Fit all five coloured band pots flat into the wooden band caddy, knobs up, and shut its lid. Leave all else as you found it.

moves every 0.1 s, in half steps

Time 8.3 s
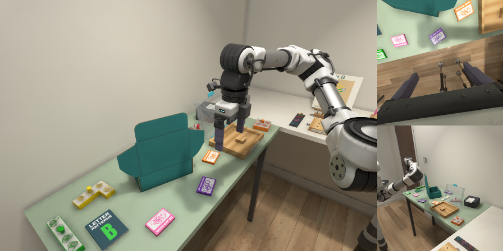C530 R530588381501600500563500578110e603548430

hold
R500496500
R500484500e500484500
R500468500e500466500
R500454500e500456500
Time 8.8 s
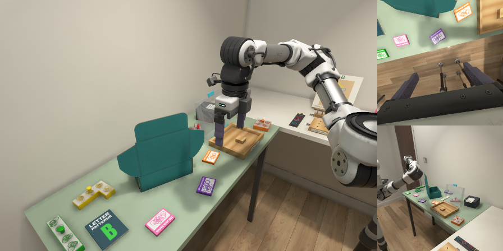C530 R529583381501600500563500578110e603545430

R500448500e501456498
R500454500e501460498
R500464500e500464500
R500464500e499464502
R500462500e499460502
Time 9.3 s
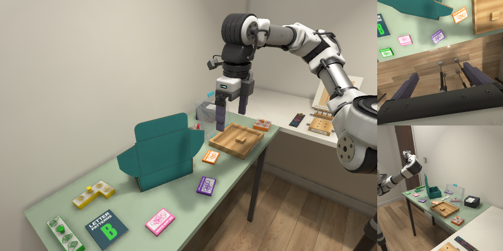C530 R530571381501600500563500578110e603534430

R500460500e500458500
R500462500e500460500
R500474500e501464503
R500490500
hold
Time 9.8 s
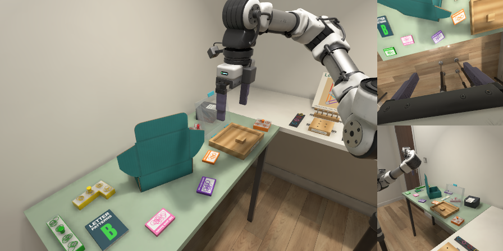C530 R530564381501600500563500578110e603524430

hold
hold
hold
hold
B501504500
B503509500
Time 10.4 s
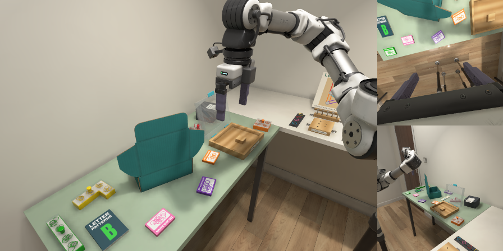C530 R529564380501600500563500578110e603524430

B504516501
B506522501
B507527501
B508531501
B509535501
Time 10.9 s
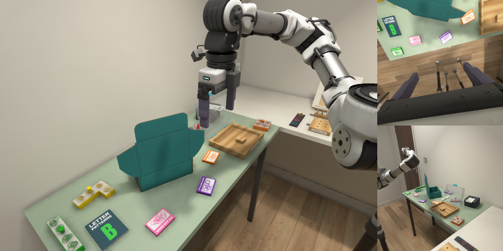C530 R517564371501600500563500578110e592524422

B510538501
B511540502
B511541502
B511541501
B511540501
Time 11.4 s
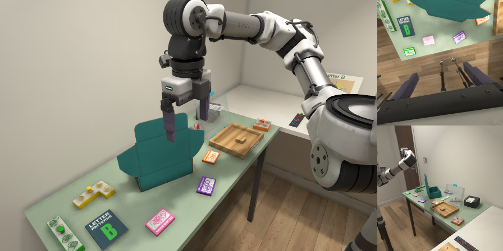C530 R498564357501600500562500578110e573524409

B510538501
B509535501
B508531501
B507527501
B506522501
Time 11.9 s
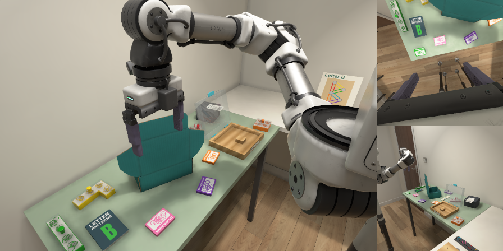C530 R483564346501600500562500578110e558524397

B505516501
B503510501
hold
hold
hold
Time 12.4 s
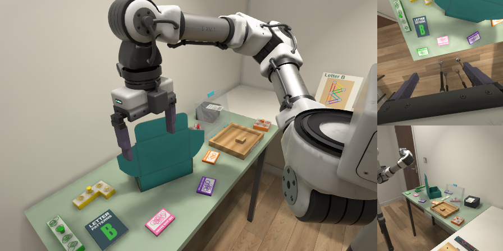C530 R480564344501600500562500578110e553524394

hold
hold
R489510500500502500460
R475522502500506500460
R451540503500510500460e453522508
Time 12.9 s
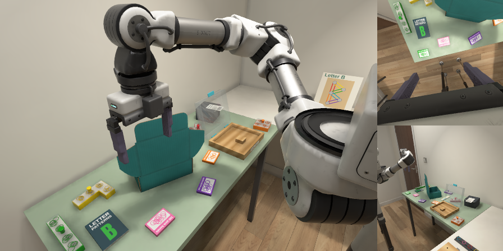C530 R476567344501600500564500576110e551525394

R431556503500512500500e429540513
R420566503500514500460e425536507
R416570503501516503460
R416570503501516503460
R416570503501516503471
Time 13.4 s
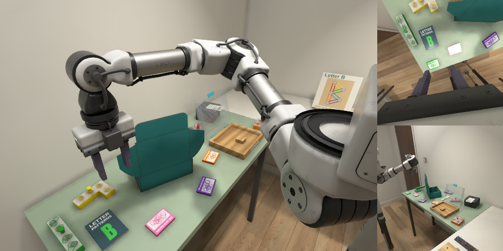C530 R455586345501600500575499567042e532533395

R413572504499518502500
R413572504499518502500
R414570502502516501500
R415570505502516501500
R415572505501516503500
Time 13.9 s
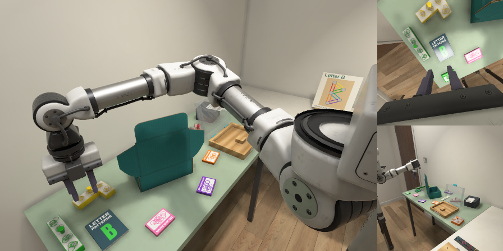C530 R434603345502600500583499555034e512542390

R413572504501518503500
R415572505501518503500
R418572504501516503500
R427574503499516502500
R436572503499516502500
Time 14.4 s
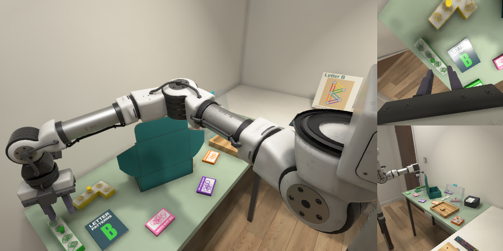C530 R410625346501600500592499540034e494554381

R459556504501512503500
R480536502501506503500
R493518501
hold
hold
R500500500
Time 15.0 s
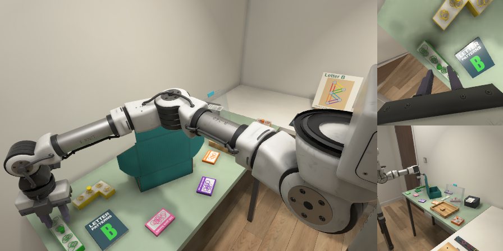C530 R406632346500600500593500536034e490560377

hold
hold
R498508499
R499518497
R499532497
R499540497
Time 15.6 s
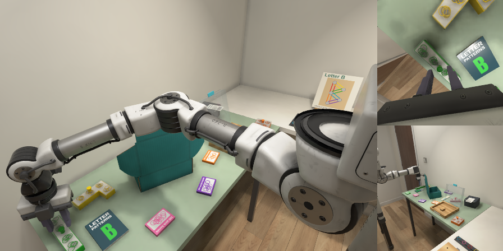C530 R405638345500600500593500536034e489562377

R498534499
R500522500
R500512500
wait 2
R500500500500500500466
hold
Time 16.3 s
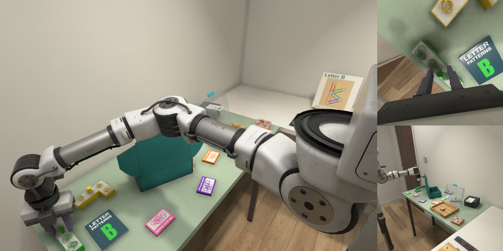C530 R405642345500600500593500536034e489565377

hold
hold
hold
hold
R500498500
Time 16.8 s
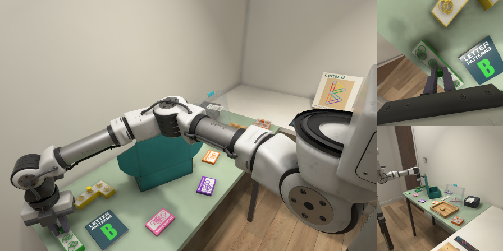C530 R405642345500600500593500536015e489565377

R500488500
R500474500
R500454500
R500440500
R500446500
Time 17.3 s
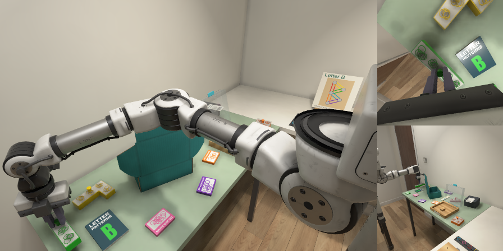C530 R405631345500600500593500536015e490560377

R500464500
R500484500
hold
R500500500
hold
R502498501
R509488500
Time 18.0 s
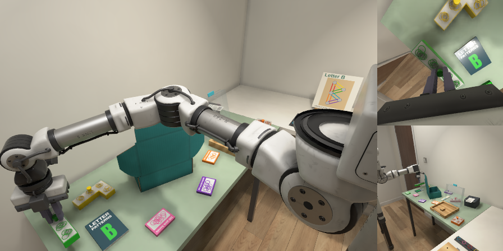C530 R406628345500600500593500536015e490558377

R523478503
R552472510
R583472514500502500500
R601478518500512500500
R606482522498520499500
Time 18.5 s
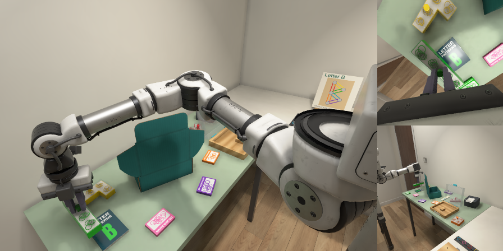C530 R425621349499600501595501531015e504551388

R610486524499528497500
R611488526499532497500
R610490528498534499500
R608490532498534499500
R609492534501534498500
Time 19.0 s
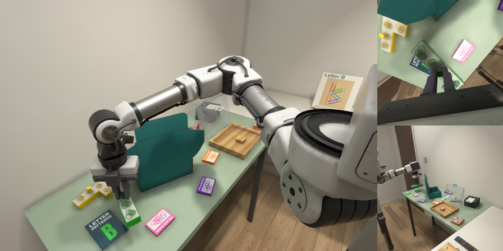C530 R454618357500600500600500501015e531545398

R609492536501534498500
R608492538498534499500
R606492542498534499500
R602492546500534500500
R601492548500534500500
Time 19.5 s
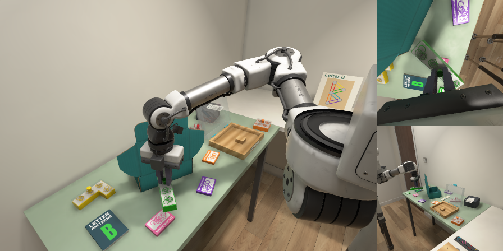C530 R483616369499600500595501470015e564540399

R600492552501532498500
R598492556501532498500
R596492559500534500500
R595492563500534500500
R591494566499532497500
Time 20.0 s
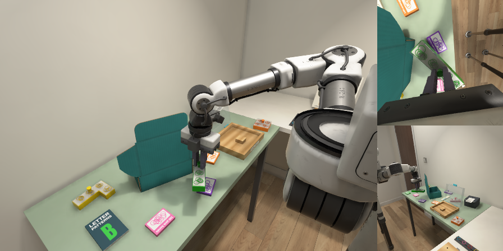C530 R509614385500600500581500442015e596538388

R588494569499534497500
R586496574500534500500
R581496579502532501500
R578498582501532498500
R574500585501534498500
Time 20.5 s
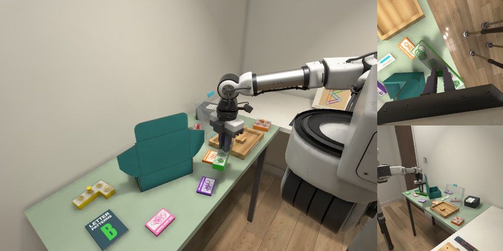C530 R529613404500600500562500421015e614538375

R568502589501534498500
R564504593501532498500
R558504597502528501500
R553508599502522501500
R548510601
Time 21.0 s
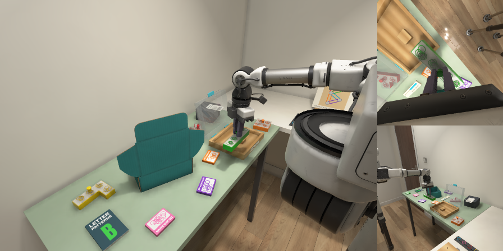C530 R547615433500600500537500407015e616542374

R540512603501502498500
R535516605501500498500
R530520607
R525524607
R522528605
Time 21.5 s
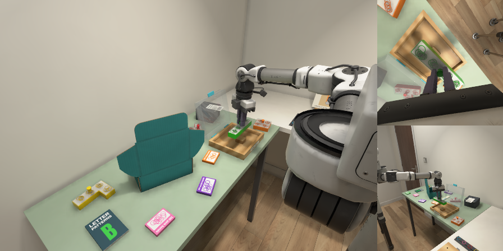C530 R556620461500600499536499407015e607550385

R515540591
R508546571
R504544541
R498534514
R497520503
